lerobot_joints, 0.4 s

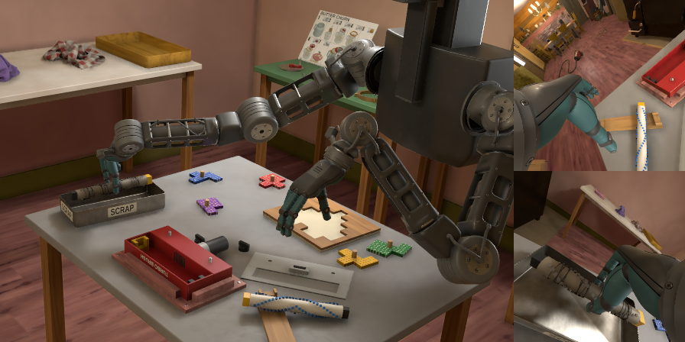R joints 48 26 -7 40 -20 -80 78, 622 -613 75, -4 -10 -99, 1 -99 10, 29, tips 14 4 124, 17 51 125, 6 44 75, -10 40 66. L joints 31 21 -32 128 15 -111 40, 479 119 262, 0 0 -100, -100 0 0, 96, tips 15 12 123, 21 -106 124, 4 -106 125, -13 -107 122. Torso joints 477. Base. Camera 1324 1178 947, -51 -76 -39, -84 54 6
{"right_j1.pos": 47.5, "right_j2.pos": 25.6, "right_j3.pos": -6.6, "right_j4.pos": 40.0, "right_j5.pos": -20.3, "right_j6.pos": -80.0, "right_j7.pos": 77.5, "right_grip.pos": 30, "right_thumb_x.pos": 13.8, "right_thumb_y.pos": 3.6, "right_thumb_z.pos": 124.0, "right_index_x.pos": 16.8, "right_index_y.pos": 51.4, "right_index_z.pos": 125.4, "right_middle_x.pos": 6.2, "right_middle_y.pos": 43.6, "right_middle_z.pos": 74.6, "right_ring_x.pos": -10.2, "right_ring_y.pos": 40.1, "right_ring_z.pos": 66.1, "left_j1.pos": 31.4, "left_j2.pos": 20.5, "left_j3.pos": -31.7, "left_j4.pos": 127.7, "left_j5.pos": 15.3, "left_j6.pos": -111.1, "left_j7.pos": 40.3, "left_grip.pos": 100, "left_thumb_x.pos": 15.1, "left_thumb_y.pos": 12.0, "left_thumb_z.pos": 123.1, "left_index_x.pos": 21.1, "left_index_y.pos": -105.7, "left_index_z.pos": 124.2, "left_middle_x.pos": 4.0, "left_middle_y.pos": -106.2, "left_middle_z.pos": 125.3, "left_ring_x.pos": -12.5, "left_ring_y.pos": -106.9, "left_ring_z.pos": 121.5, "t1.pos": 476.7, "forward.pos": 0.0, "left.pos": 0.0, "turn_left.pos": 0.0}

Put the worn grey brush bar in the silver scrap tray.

{"right_j1.pos": 48.8, "right_j2.pos": 24.4, "right_j3.pos": -7.2, "right_j4.pos": 32.0, "right_j5.pos": -21.4, "right_j6.pos": -73.3, "right_j7.pos": 81.6, "right_grip.pos": 15, "right_thumb_x.pos": 14.1, "right_thumb_y.pos": 10.4, "right_thumb_z.pos": 124.0, "right_index_x.pos": 17.4, "right_index_y.pos": 44.2, "right_index_z.pos": 123.0, "right_middle_x.pos": 6.1, "right_middle_y.pos": 43.3, "right_middle_z.pos": 74.6, "right_ring_x.pos": -10.2, "right_ring_y.pos": 40.1, "right_ring_z.pos": 66.0, "left_j1.pos": 31.4, "left_j2.pos": 20.5, "left_j3.pos": -31.7, "left_j4.pos": 127.7, "left_j5.pos": 15.2, "left_j6.pos": -111.1, "left_j7.pos": 40.3, "left_grip.pos": 100, "left_thumb_x.pos": 15.0, "left_thumb_y.pos": 12.0, "left_thumb_z.pos": 123.1, "left_index_x.pos": 21.1, "left_index_y.pos": -105.7, "left_index_z.pos": 124.2, "left_middle_x.pos": 4.0, "left_middle_y.pos": -106.2, "left_middle_z.pos": 125.3, "left_ring_x.pos": -12.5, "left_ring_y.pos": -106.9, "left_ring_z.pos": 121.5, "t1.pos": 476.8, "forward.pos": 0.0, "left.pos": 0.0, "turn_left.pos": 0.0}
